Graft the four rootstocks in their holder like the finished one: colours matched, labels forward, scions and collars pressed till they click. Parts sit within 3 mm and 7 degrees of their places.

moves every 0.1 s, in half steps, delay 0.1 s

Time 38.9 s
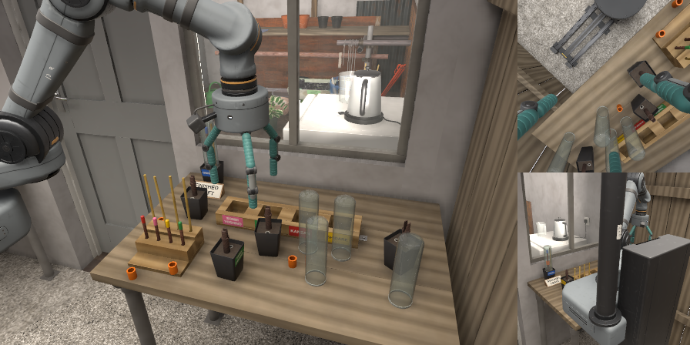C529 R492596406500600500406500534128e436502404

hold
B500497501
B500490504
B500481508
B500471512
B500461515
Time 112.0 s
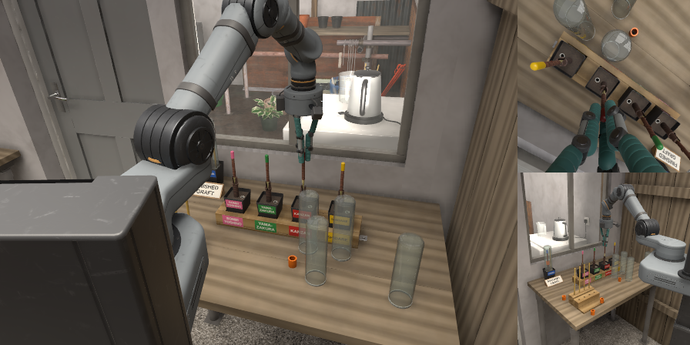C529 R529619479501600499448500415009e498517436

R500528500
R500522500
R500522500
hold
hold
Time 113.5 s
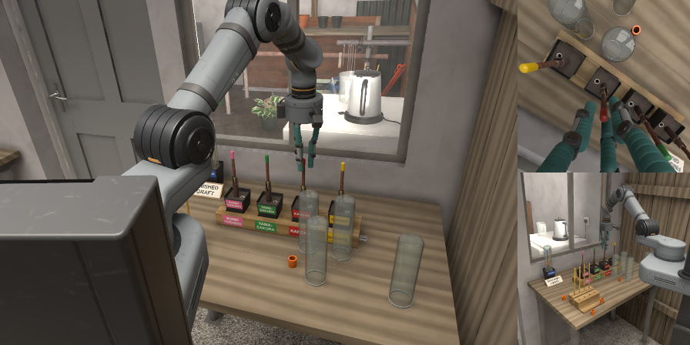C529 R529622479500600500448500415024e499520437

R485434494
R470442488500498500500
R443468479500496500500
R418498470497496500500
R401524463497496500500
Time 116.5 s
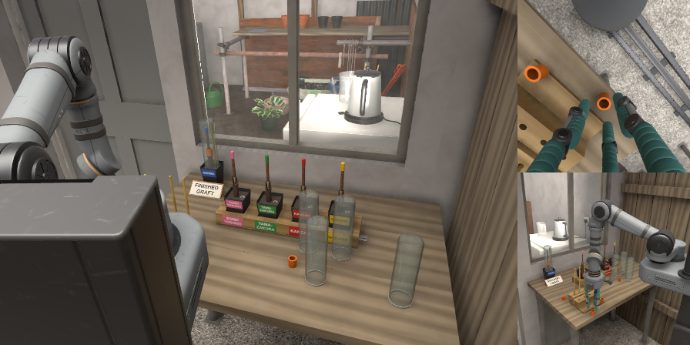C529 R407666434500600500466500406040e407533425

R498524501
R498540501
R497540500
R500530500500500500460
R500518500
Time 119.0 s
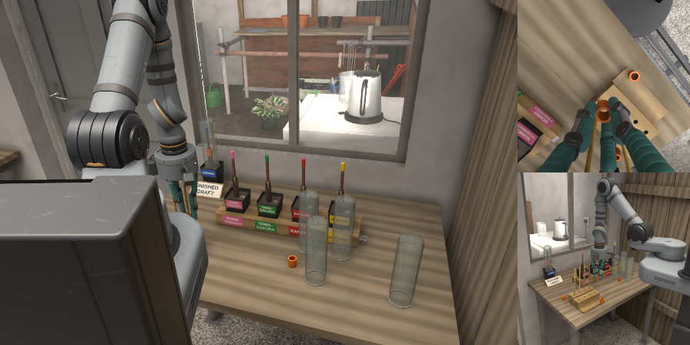C529 R448642449500600500467500406022e445510440

R570470524
R594458533
R605454537
R609450539
R607450541
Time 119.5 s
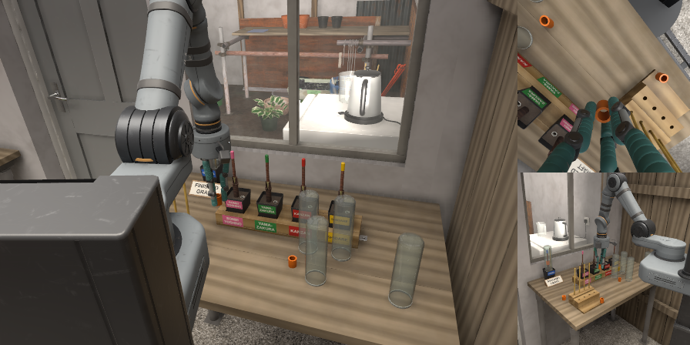C529 R471632458499600500466500406022e464504436

R609450542
R612450543
R612450543
R610452541
R609452542
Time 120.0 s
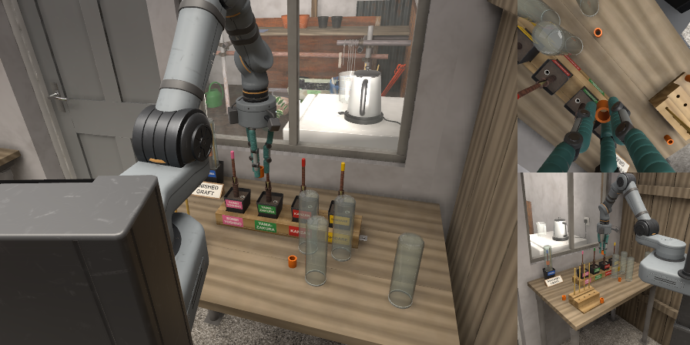C529 R501618469499600500467499406022e481503430

R609452542
R603454539
R585464531
R558474523
R528488514
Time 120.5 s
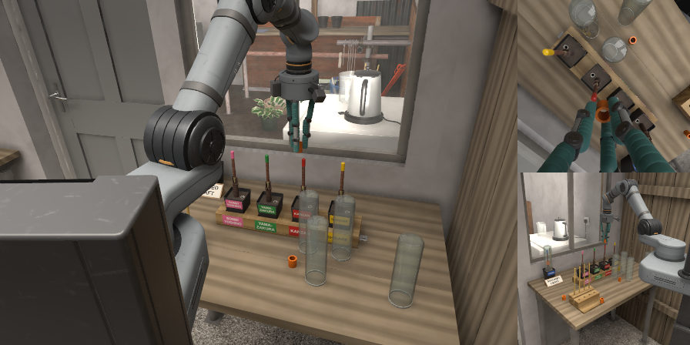C529 R527606478499600500467499406022e497510431

hold
hold
hold
hold
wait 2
R503502500
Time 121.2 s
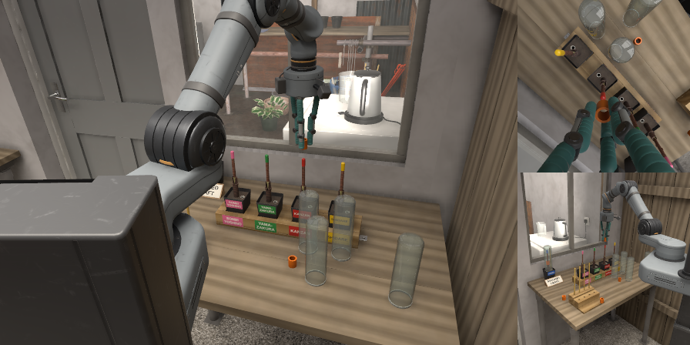C529 R529605479500600500467500406022e499512432

hold
hold
hold
hold
R500518500
R500540500
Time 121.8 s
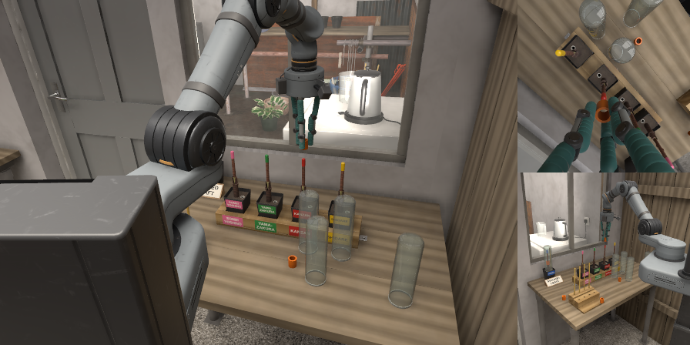C529 R529605479500600500467500406022e499512432

R500562500
R498578501
R500586503
R501588502
R500572500
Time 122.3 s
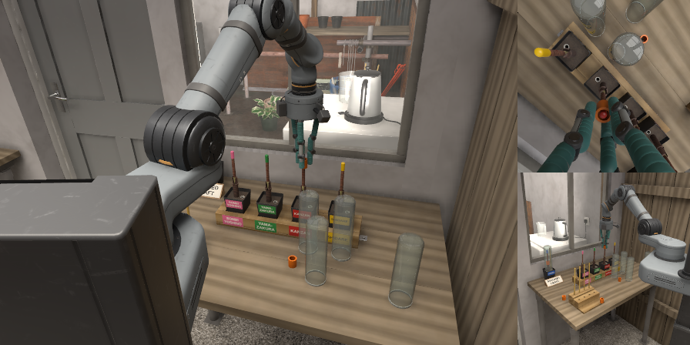C529 R529623479500600499467499406022e501519436

R500552500
R500534500
R500522500
R500512500
R500504500
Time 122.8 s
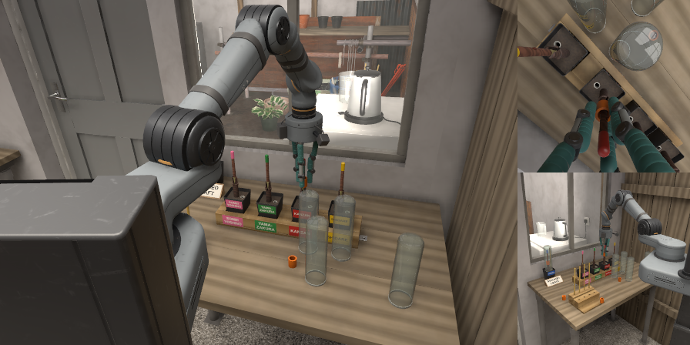C529 R529636479500600500467500406022e503526440

hold
hold
hold
R500514500
R500528500
R500530500
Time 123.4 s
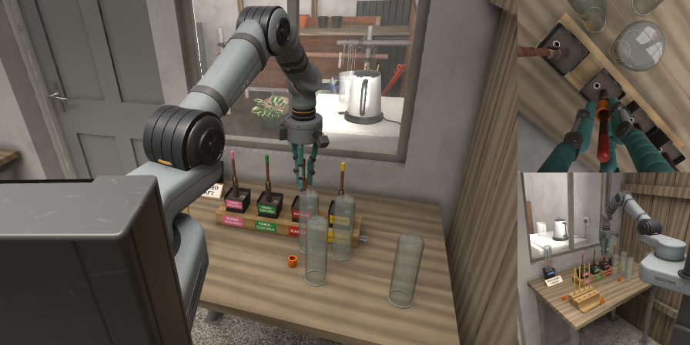C529 R529638479500600500467500406022e504527440

R501522502
R500518500
R500524500
hold
hold
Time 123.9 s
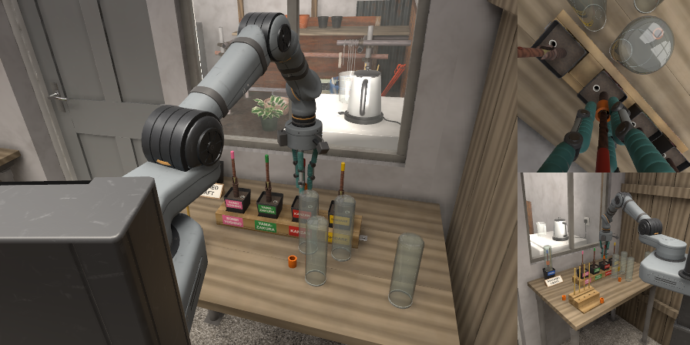C529 R529641479500600500467501406022e504530441

R500514500
R500504500498498501516
R500502500
R500502500500500500500
hold
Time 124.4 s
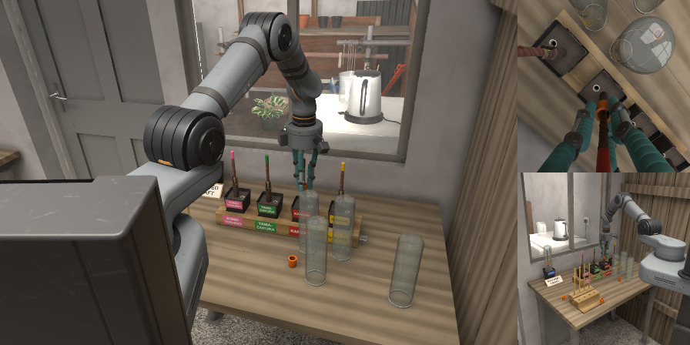C529 R529641479500600500467500406022e504529441

hold
hold
hold
hold
R500496500
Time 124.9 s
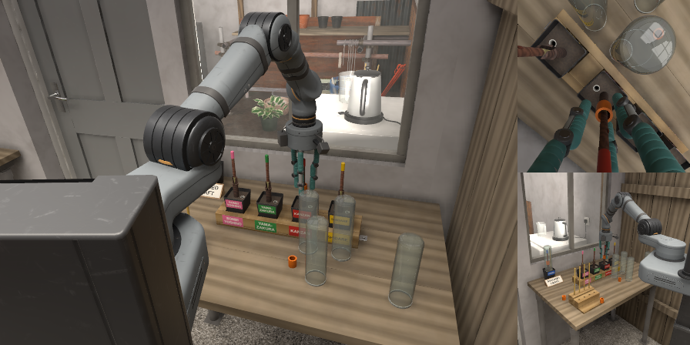C529 R529642479500600500467500406038e504530441

R500472500
R500442500
R500410500500500500503
R499390498
R492388499500502500500
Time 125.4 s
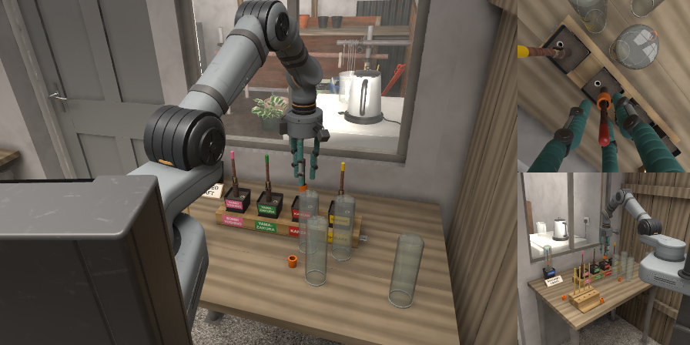C529 R529630479500600500467500406038e502522438

R481396502498504501500
R458418505498508501503
R436442506498514501500
R411470509497520500500e433472501
R395492511497524500500e425476508
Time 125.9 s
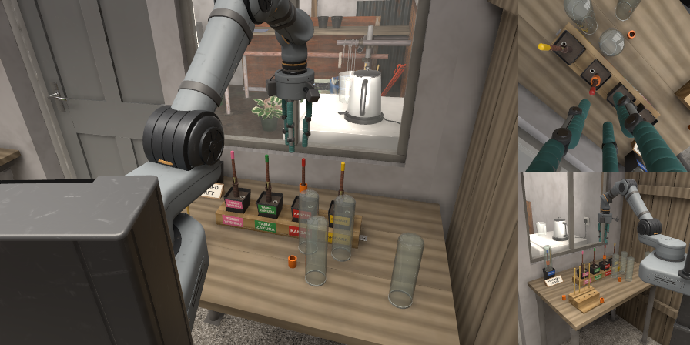C529 R521605480500600501461501408041e494509432

R383512512500526500500e425482510
R382524511500528500500
R383530509498528501500
R382534511498526501500
R381536514500526500500
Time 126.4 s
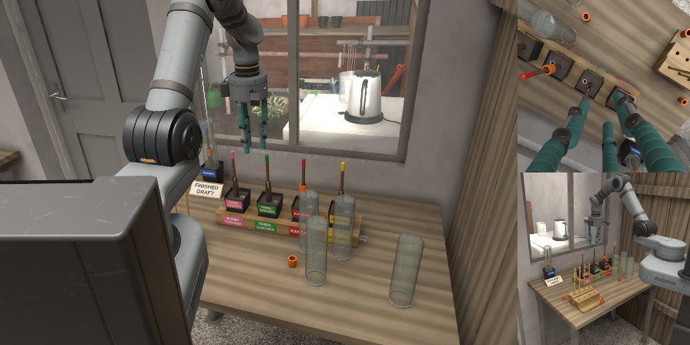C529 R490608483500600500440500420041e473505434

R380536512500528500500
R382536511501528502500
R382536511501528502500
R382536511501526502500
R383538512500526500500
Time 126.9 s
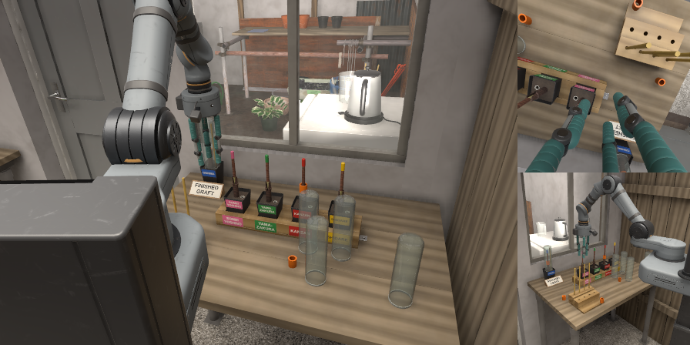C529 R458618486501600500421500438041e453507440

R386542513500526500500
R389548510501526502500
R399560510501524502500
R408572508501522502500
R426584509501518502500
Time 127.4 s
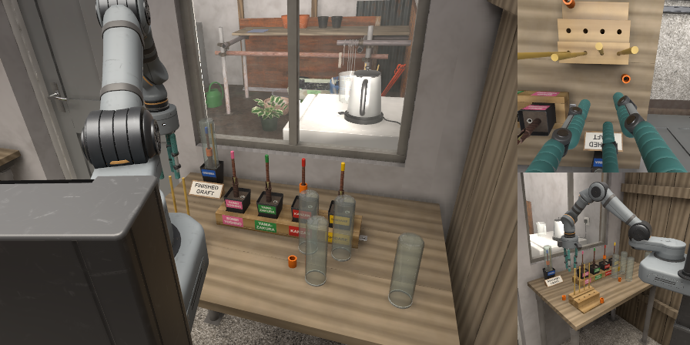C529 R428631489501600499409500459041e433517447

R445594507501512502500
R470606503501506502500
R487608503
R500588503503502500500
R501562502
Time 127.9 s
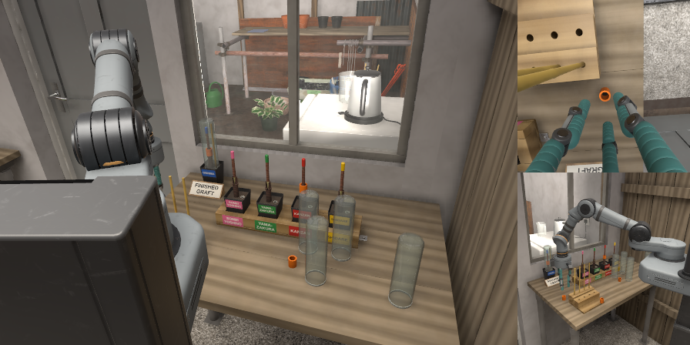C529 R415657490501600499405500468041e422537455

R501532502
hold
hold
hold
R501520502
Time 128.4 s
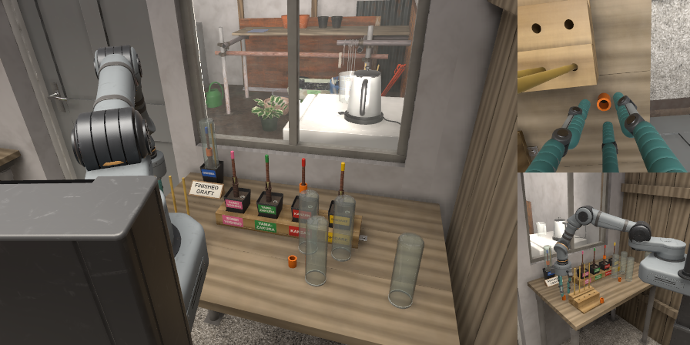C529 R415666491501600500405501469041e422544457

R502540503
R502544503
R500534503501500502460
R500520500
R502508499
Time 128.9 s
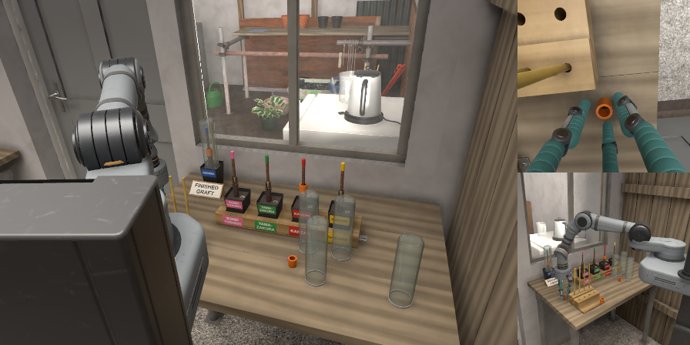C529 R415674491500600500405500469039e422551458

hold
hold
hold
R500474500
R500442500
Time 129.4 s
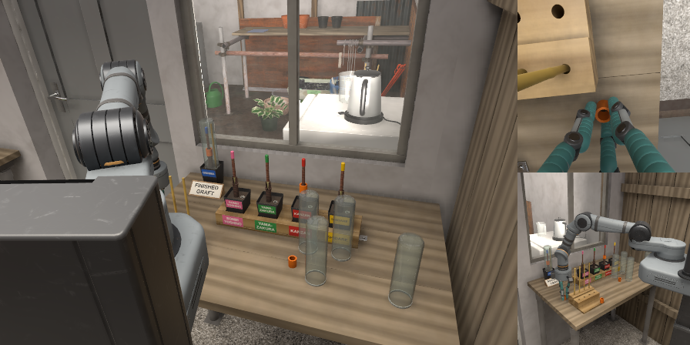C529 R415675491500600500405500469022e422552459

R500410500
R504392499
R517386499
R531390501
R552398505
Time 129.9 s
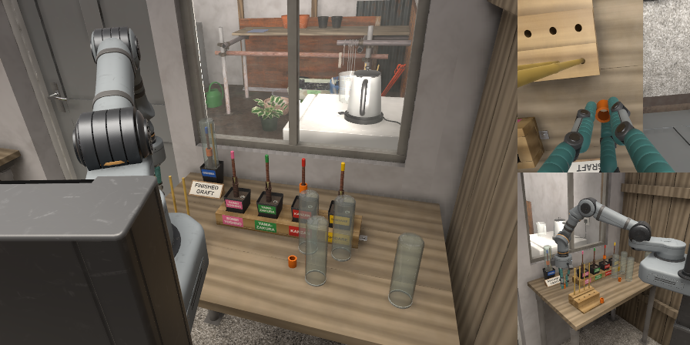C529 R416651491500600501405500469021e424532454

R571406506
R586416507497500500500
R596424509
R603436512
R607442511
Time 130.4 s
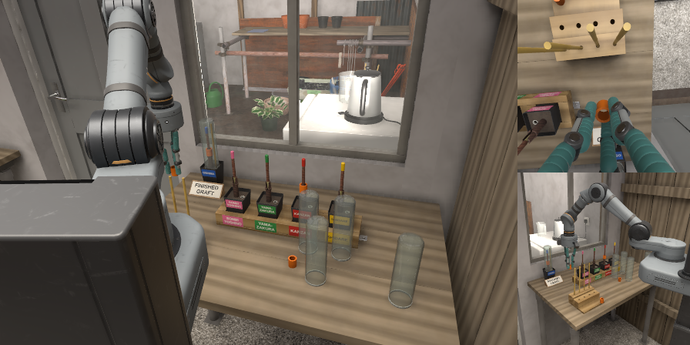C529 R435627493500600501405500468021e439516447

R610446511
R610446511
R607448511
R600450511
R580462509
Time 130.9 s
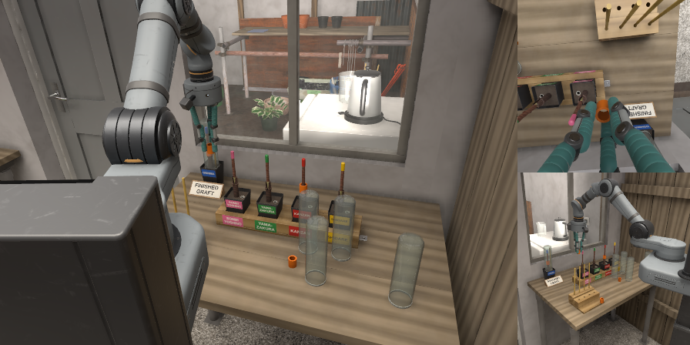C529 R465611496500600500405500469021e458511443

R555474506
R528488504
hold
hold
hold
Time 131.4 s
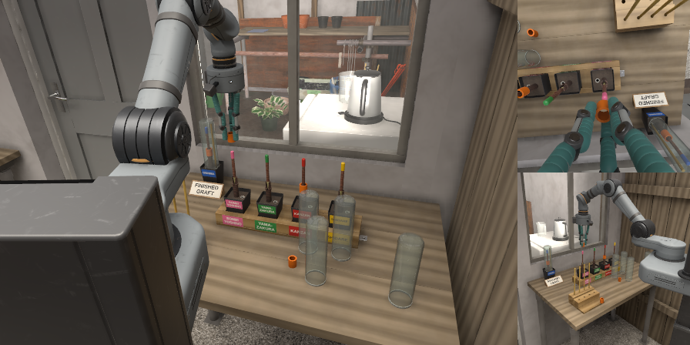C529 R478605497500600500405500469021e466512443

R498518501
R498540501
R498564501
R498580501
R500588500
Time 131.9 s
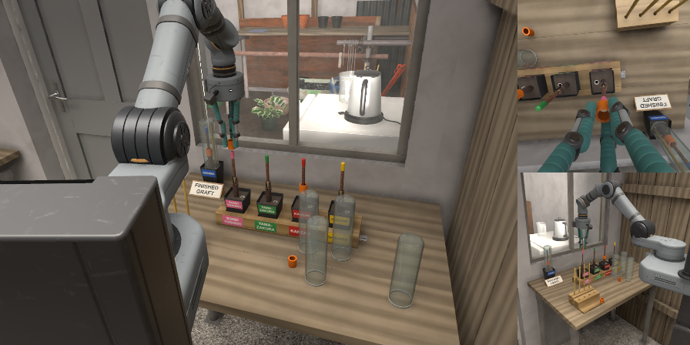C529 R477613497500600500405500469021e466514445

R500586500
R500572500
R500552500
R500534500
R500524500
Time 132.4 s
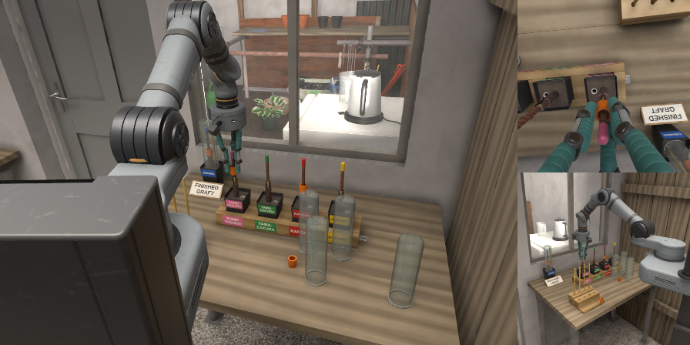C529 R477633497500600500405500469021e467524452

R500514500
hold
hold
hold
hold
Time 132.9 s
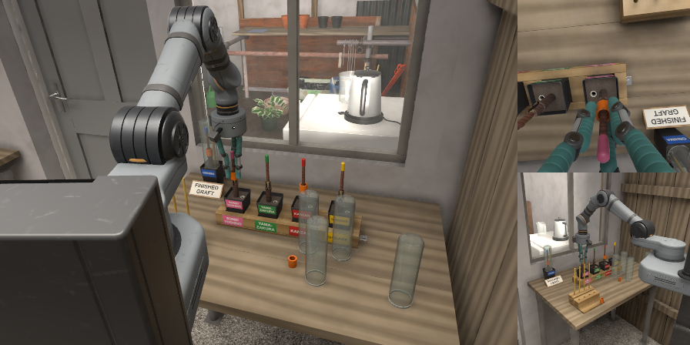C529 R477637497500600500405500469021e467526453

hold
hold
R500498500
hold
hold
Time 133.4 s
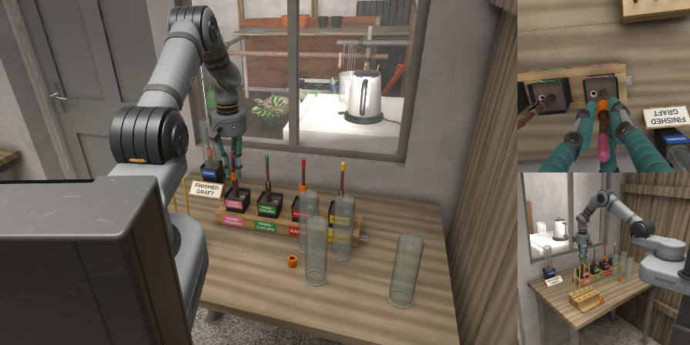C529 R477637497500600500405500469021e467526453

hold
R500516500
R500528500
R500528500
R500522500
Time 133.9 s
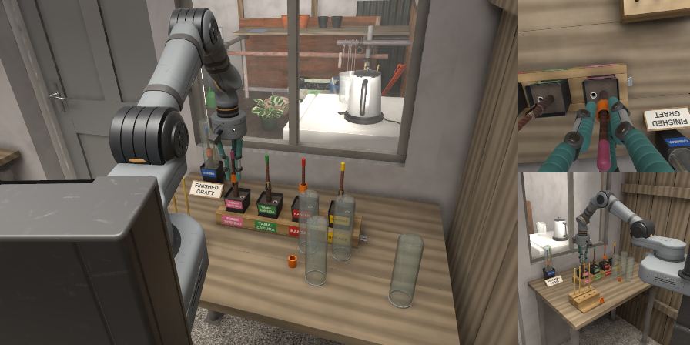C529 R477640497500600500405500469021e467528454

R500518500
R498524501
hold
hold
R498514501
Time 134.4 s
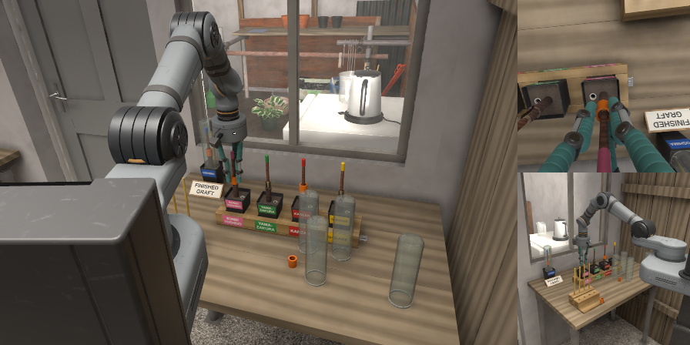C529 R477641497500600501405500469021e467529454

R498504501499500498516
R498502501
R500502500500500500500
hold
hold
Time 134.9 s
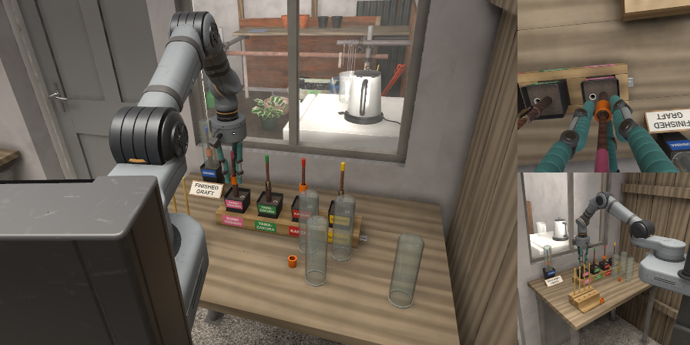C529 R477642497500600500405500469032e467529454

hold
R500494500
R500470500
R500440500
R500410500500500500503
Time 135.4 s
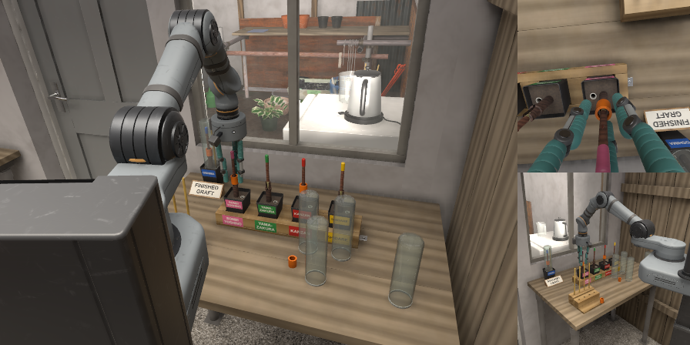C529 R477639497500600500405500469037e467527453

R499390498
R492390493
R483410485498498501500
R471446469498496501500
R460478452497492500500
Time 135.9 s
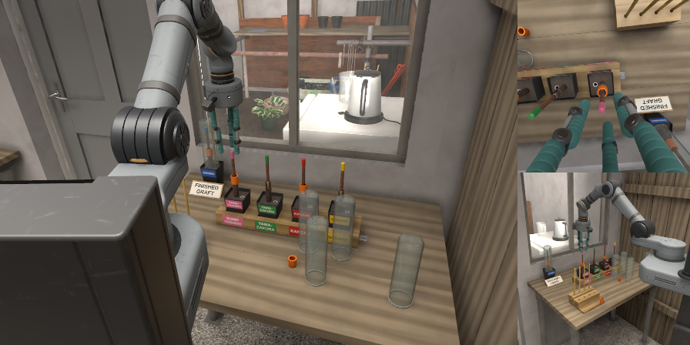C529 R475613496500600501405500468040e464512444

R456514433497492500500e461464467
R455542419500490500500e464470470
R459564408500490500500
R468574403497490500500
R475578406497492500500
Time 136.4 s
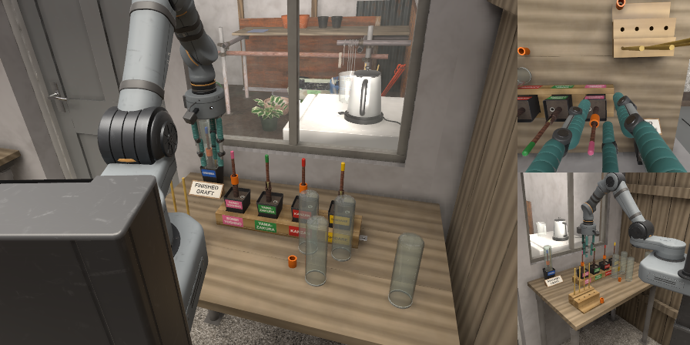C529 R464618477500600501408501461040e456503435

R473580407498490501500
R469578408498490501500
R463576410500490500500
R454578414499490498500
R446578423499490498500e465568543
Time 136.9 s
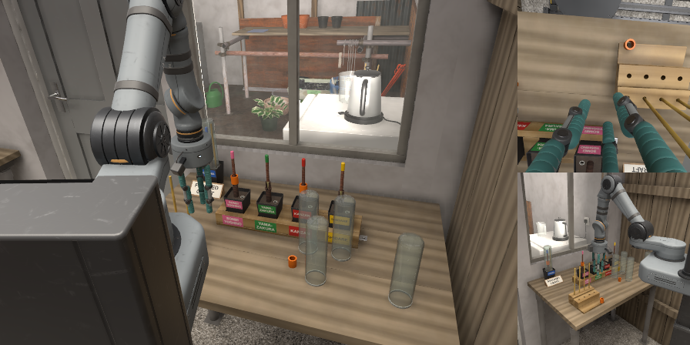C529 R456639452500600500412500453040e453508440

R434578435500490500500e452580527
R424574445500492500500e441582515
R437558461500494500500e445568504
R456540479500496500500e456546499
R478520492
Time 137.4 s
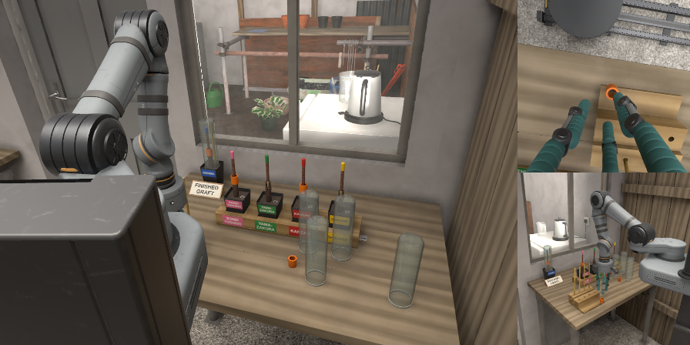C529 R439659435500600500416500446040e440527447

hold
R500500500
hold
R501504502
R500520503
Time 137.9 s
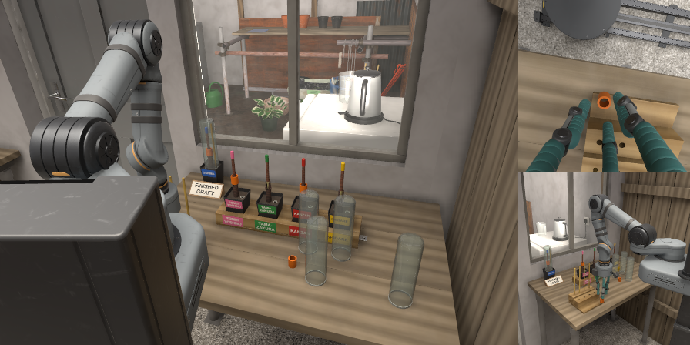C529 R436662434500600500416500446040e437530447

R498538501
R500542500
R500534500500500500460
R500520500
R500508500
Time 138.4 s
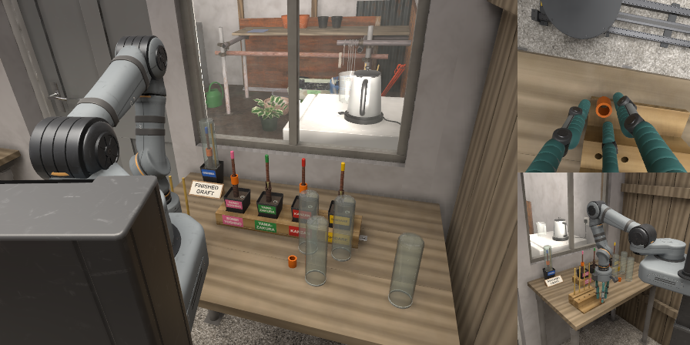C529 R436670434500600500416500445039e438539450

hold
hold
hold
R507474502
R519448505
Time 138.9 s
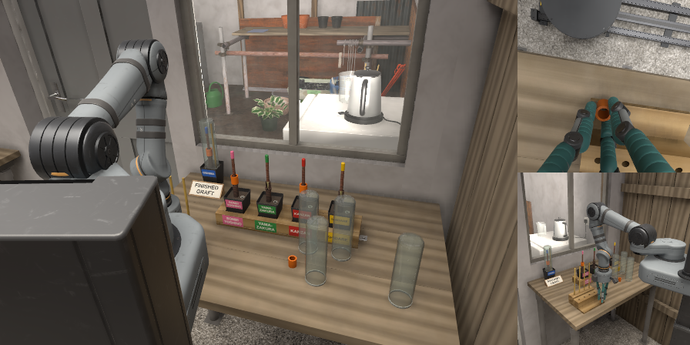C529 R436671434500600500416500445022e438540450

R545430513e542420460
R570424522e557412440
R588426525e563420441
R598432528e565432450
R603440534e564446458
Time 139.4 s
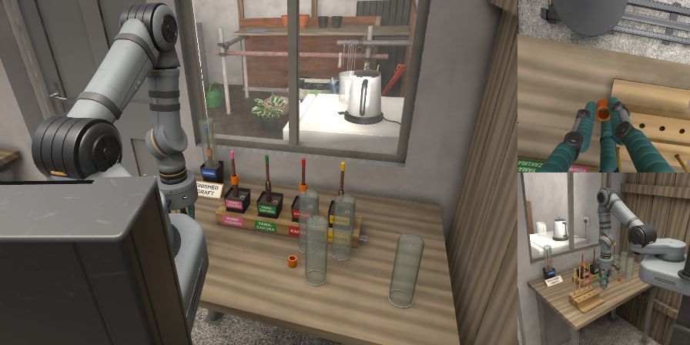C529 R449653438500600500416500445021e449521439

R604448533e556460464
R607450533e558468470
R609450532e557472476
R609452532e554480481
R610452534e555484486
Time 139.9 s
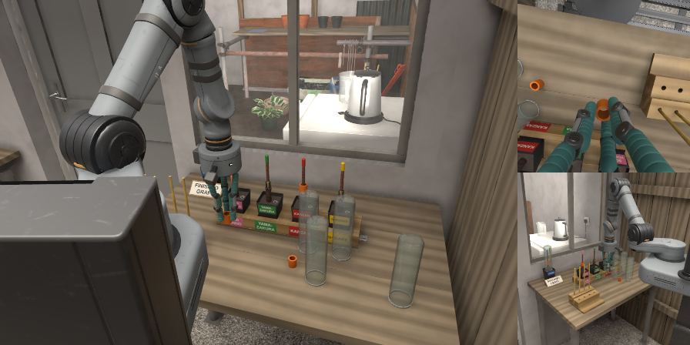C529 R477638447500600500416500446021e465509430

R609454532e554492488
R609454532e553496490
R609454532e552502492
R607452533
R607452533
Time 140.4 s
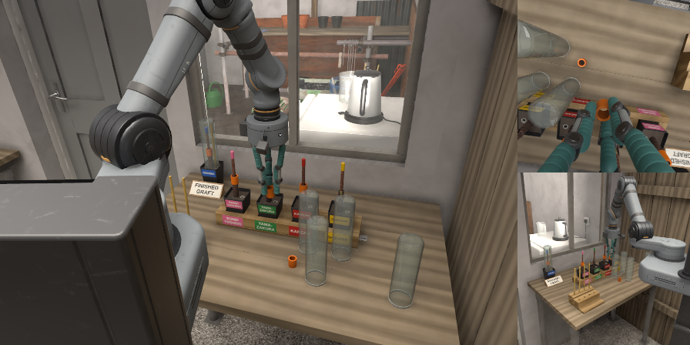C529 R507625456500600500416500445021e480507427

R606454532
R609454532
R607454533
R607454533
R600458531
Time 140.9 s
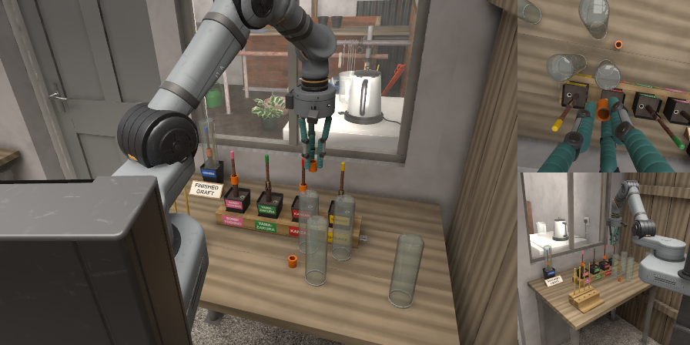C529 R536612464500600499416499445021e498513428

R580466524
R555478518
R527488512
hold
hold
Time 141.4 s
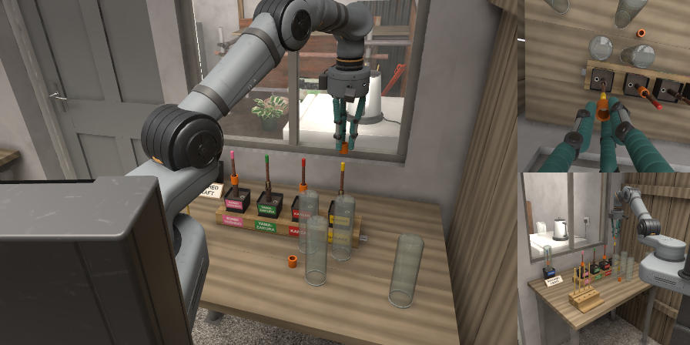C529 R555604470499600500416499445021e512523430

hold
hold
hold
R502502499
hold
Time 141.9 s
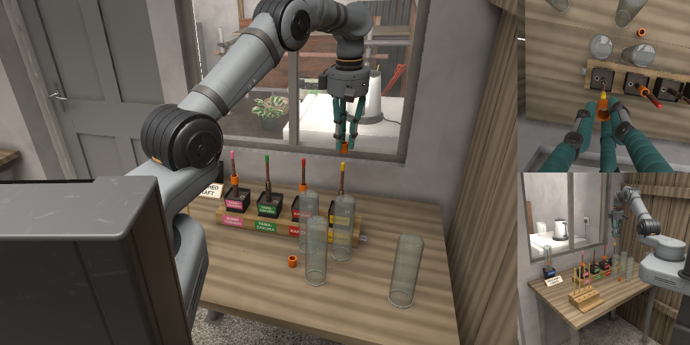C529 R555604470500600500416500445021e512522430

hold
hold
R500520500
R500540500
R500564500
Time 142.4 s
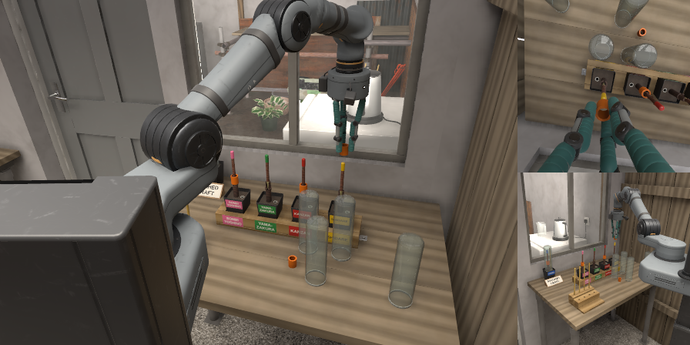C529 R555607470500600500416500445021e512523430

R501578502
R500588500
R501586502
R500572500
R500552500
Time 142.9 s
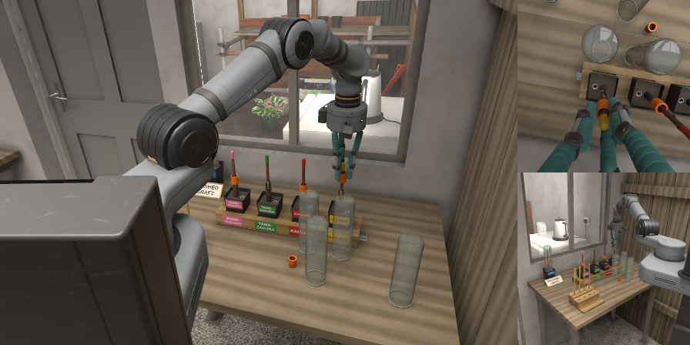C529 R555629470500600499416499445021e515532433

R500534500
R500524500
R500512500
R500504500
hold
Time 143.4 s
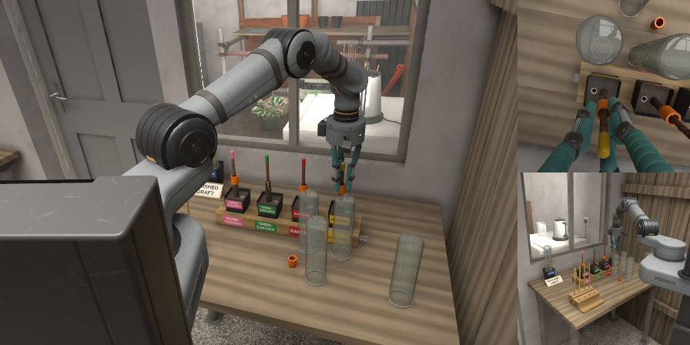C529 R555636470500600500416500445021e515536434

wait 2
R500514500
R500528500
R500528500
R500522500
R500520500
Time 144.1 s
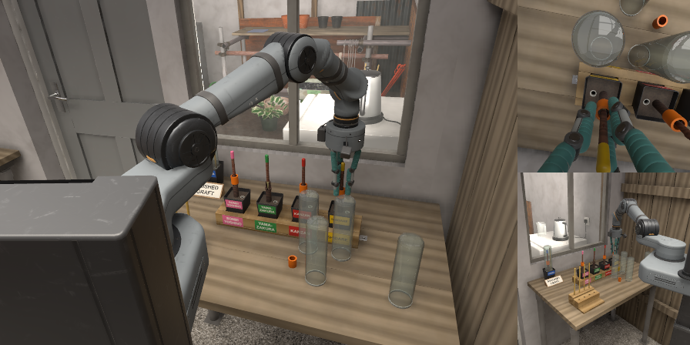C529 R555640470500600500416500446021e516539435

R500526500
hold
R500526500
hold
hold
R500514500
